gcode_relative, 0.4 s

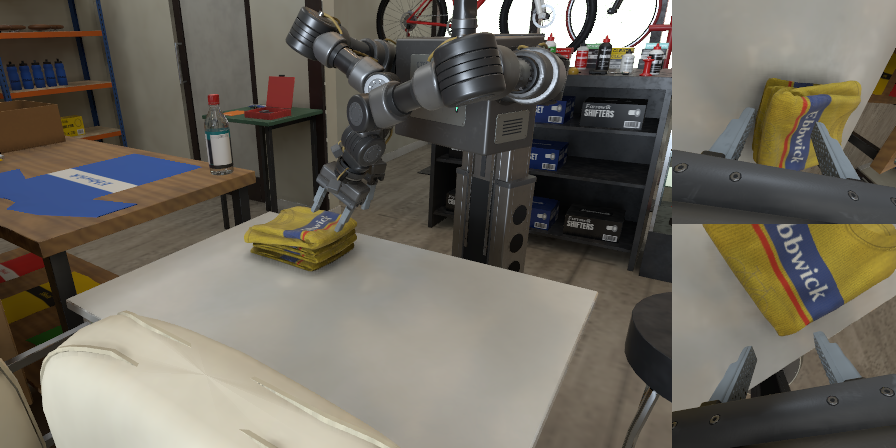R 371 -25 153, 10 -23 -97, 10 -97 24, 66. L 502 50 154, 20 -43 -88, 35 -81 47, 65. Base. Camera 1035 978 560, -48 -80 -37, -85 52 -3

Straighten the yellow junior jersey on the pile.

T1 G91 G1 X-4.3 Y1.5 Z26.5 A3.9 B1.7 C-0.8 S77.1
T2 G91 G1 X-10.7 Y28.1 Z24.8 A3.8 B2.2 C1.3 S77.4
